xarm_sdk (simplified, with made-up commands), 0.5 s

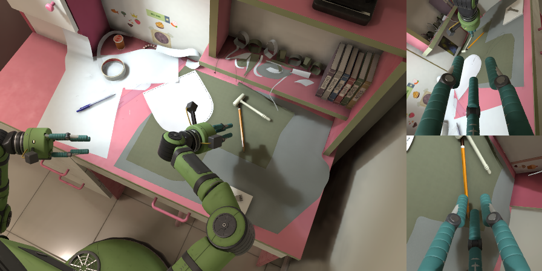R 654 -200 78, 71 -41 -58, 57 -16 81, 21. L 418 131 161, 47 -88 -12, -86 -41 -31, 34. Camera 210 -325 1072, 37 17 -92, 42 -91 0
right.set_servo_cartesian([653.7, -200.0, 77.7, 125.5, 6.9, 64.7])
right.set_gripper_position(172)
left.set_servo_cartesian([418.0, 130.8, 160.8, -110.8, -70.4, -132.4])
left.set_gripper_position(284)

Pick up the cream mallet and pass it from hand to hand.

right.set_servo_cartesian([746.0, -172.5, 61.6, 121.0, 11.8, 78.0])
left.set_servo_cartesian([418.1, 130.8, 160.7, -110.8, -70.4, -132.4])
